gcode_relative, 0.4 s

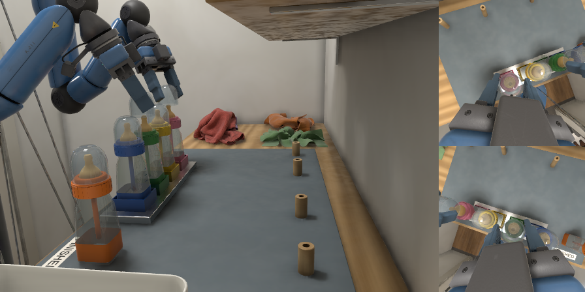R 409 -40 217, 42 22 -88, 46 -89 0, 52. L 409 124 216, 40 -24 -89, -51 -86 0, 52. Base. Camera 700 -764 306, -18 95 -24, 98 17 -5

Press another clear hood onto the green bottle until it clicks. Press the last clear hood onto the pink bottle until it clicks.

T1 G91 G1 X1.1 Y0.3 Z-29.7 A0.0 B0.0 C0.0 S42.1
T2 G91 G1 X0.7 Y-0.1 Z-29.9 A0.0 B-0.2 C0.0 S41.7
